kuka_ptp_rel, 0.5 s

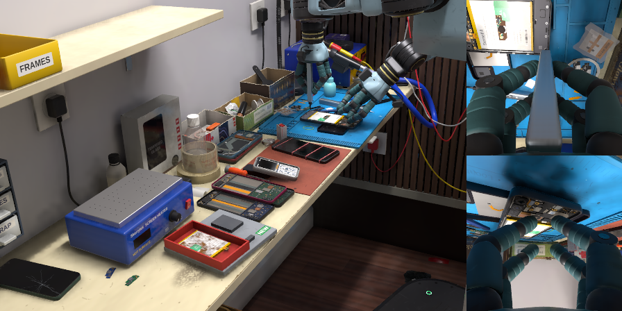R joints 32 47 -85 123 1 -49 -36, 378 -26 44, 54 47 -70, -65 76 0, 14, tips 19 -15 131, 19 15 131, -19 15 131, -19 -14 131. L joints 79 -7 -102 48 -90 76 71, 512 -53 82, -3 0 -100, 97 25 -3, 7, tips 18 13 131, 19 -10 131, -19 -5 130, -19 6 130. Torso joints 695. Base. Camera -528 1255 645, 66 -62 -42, -70 -71 -5

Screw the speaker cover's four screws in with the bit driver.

R: GRIP(18.7)
L: PTP_REL {A1 0.10, A2 3.08, A3 0.35, A4 1.60, A5 -0.25, A6 -1.25, A7 54.10}
L: GRIP(0.0)
